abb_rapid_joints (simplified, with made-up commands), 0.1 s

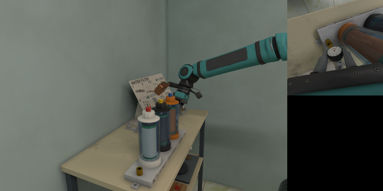R joints 3 -9 117 23 67 -23, 576 54 102, 13 36 -92, -22 92 33, 39. Camera 119 827 421, 64 -74 -23, -76 -65 -3
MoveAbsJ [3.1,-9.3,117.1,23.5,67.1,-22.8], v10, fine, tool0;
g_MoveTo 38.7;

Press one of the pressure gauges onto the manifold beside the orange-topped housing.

MoveAbsJ [3.1,-8.9,118.7,23.8,65.2,-23.7], v80, fine, tool0;
g_MoveTo 28.9;
